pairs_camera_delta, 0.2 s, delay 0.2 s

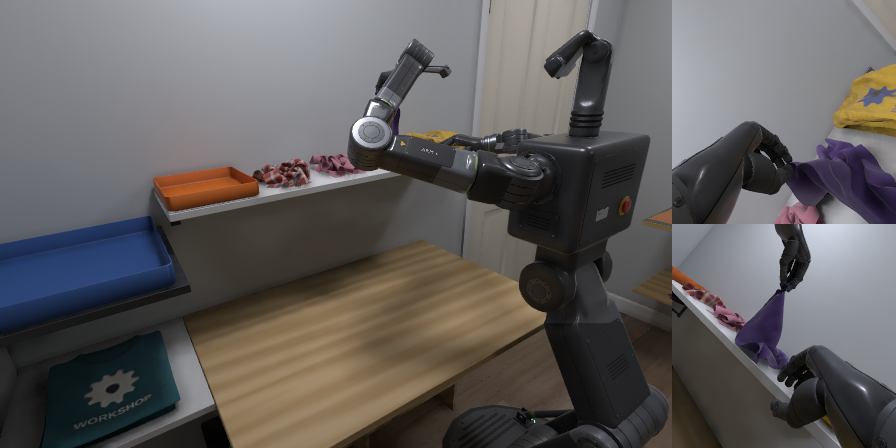R 365 -213 1266, -59 59 56, -67 -74 8, 26, tips 15 26 124, 21 67 126, 4 68 126, -13 68 121, -28 70 109. L 172 -375 1180, -22 67 71, 7 74 -67, 0, tips 15 -42 123, 21 -57 125, 4 -54 125, -12 -51 122, -28 -53 109. Base. Camera 1493, -5 -94 -35

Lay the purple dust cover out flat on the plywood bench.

R: position x=+2 y=-1 z=+3 rotation rx=-0.2 ry=+0.0 rz=+0.1 grip=-1 thumb thumb_x=+0 thumb_y=+0 thumb_z=+0 index index_x=+0 index_y=+0 index_z=+0 middle middle_x=+0 middle_y=+0 middle_z=+0 ring ring_x=+0 ring_y=+0 ring_z=+0 little little_x=+0 little_y=+0 little_z=+0 | L: position x=+2 y=-1 z=+4 rotation rx=-0.2 ry=+0.0 rz=+0.1 thumb thumb_x=+1 thumb_y=-2 thumb_z=-1 index index_x=+0 index_y=+2 index_z=-1 middle middle_x=+0 middle_y=+0 middle_z=+0 ring ring_x=+0 ring_y=+0 ring_z=+0 | base forward=-35 left=+16 turn_left=+0.0
